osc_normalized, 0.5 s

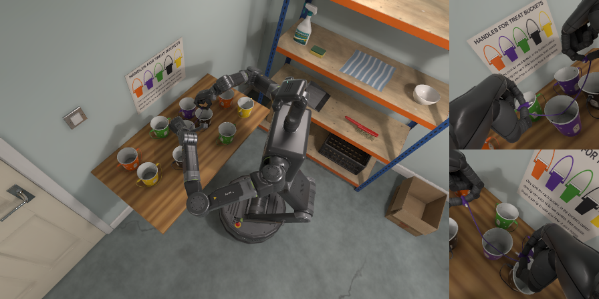R 465 -156 1033, 2 19 -98, 100 -9 0, 0, tips 18 36 106, 19 54 108, 7 45 63, -10 43 56, -22 42 51. L 531 1 1033, 18 -37 -91, -74 56 -37, 0, tips 18 -37 105, 19 -56 107, 7 -45 63, -10 -43 56, -22 -41 51. Base. Camera 156 732 2143, 9 -51 -85, -96 -27 7

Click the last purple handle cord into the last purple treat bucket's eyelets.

[0.010, -0.014, -0.070, 0.000, 0.000, 0.000, 1.00, 0.000, 0.000, 0.000, 0.000, 0.000, 0.000, 0.000, 0.000, 0.000, 0.000, 0.000, 0.000, 0.000, 0.000, 0.000, -0.017, -0.002, -0.070, 0.000, 0.002, 0.083, 1.00, 0.000, 0.000, 0.000, 0.000, 0.000, 0.000, 0.000, 0.000, 0.000, 0.000, 0.000, 0.000, 0.000, 0.000, 0.000, 0.000, 0.000, 0.000]
